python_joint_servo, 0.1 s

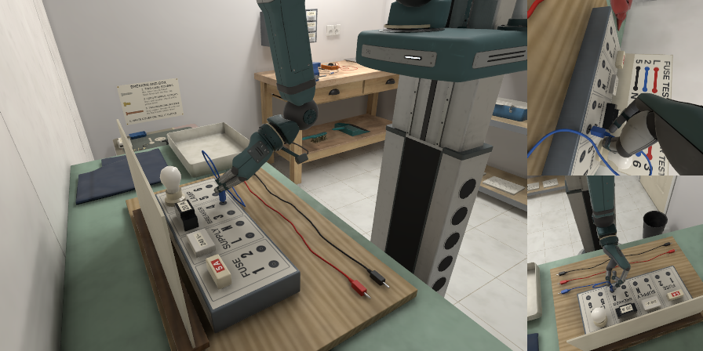R joints -1 66 125 -72 -60, 544 -10 116, 56 -51 -65, 70 71 5, 3, tips 15 33 124, 15 60 126, 6 43 73. Torso joints 824. Camera 697 591 461, -34 -81 -47, -91 41 -5
arm.servo_j([-0.025, 1.148, 2.185, -1.254, -1.050])
arm.gripper.move(0.003)
arm.move_thumb(0.015, 0.033, 0.124)
arm.move_index(0.015, 0.060, 0.126)
arm.move_middle(0.006, 0.043, 0.073)
torso.move(0.824)

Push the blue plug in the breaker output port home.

arm.servo_j([-0.025, 1.151, 2.183, -1.256, -1.050])
arm.gripper.move(0.000)
arm.move_thumb(0.015, 0.038, 0.124)
arm.move_index(0.017, 0.054, 0.126)
arm.move_middle(0.006, 0.044, 0.074)
